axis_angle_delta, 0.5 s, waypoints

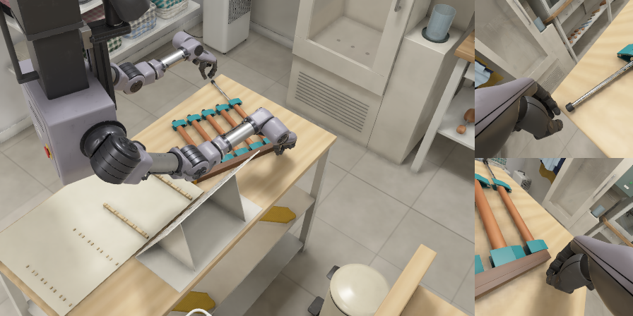R 694 -92 831, 0 0 -100, 86 50 0, 0, tips 15 41 124, 21 51 125, 5 49 125, -12 41 60, -27 39 55. L 690 435 824, 0 0 -100, -100 0 0, 8, tips 16 -35 124, 21 -58 125, 5 -59 125, -11 -40 66, -27 -38 59. Base. Camera -224 -1128 2231, 40 56 -73, 85 -53 5

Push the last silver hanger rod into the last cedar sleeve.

right position: 0.0 0.7 -1.3; rotation: 0.07 -1.00 0.07 0.1; gripper: 0.0; thumb: 0.0 0.3 -0.1; index: 0.0 -0.2 -0.1; middle: 0.0 0.0 0.0; ring: 0.0 0.0 0.0; little: 0.0 0.0 0.0
left position: 0.1 -4.8 -0.7; rotation: 0.41 -0.88 0.25 0.1; gripper: 0.0; thumb: -0.1 -0.7 0.0; index: 0.0 0.7 0.0; middle: 0.0 0.8 0.0; ring: 0.0 0.0 0.0; little: 0.0 0.0 -0.1
base: 0.0 0.0 0.0
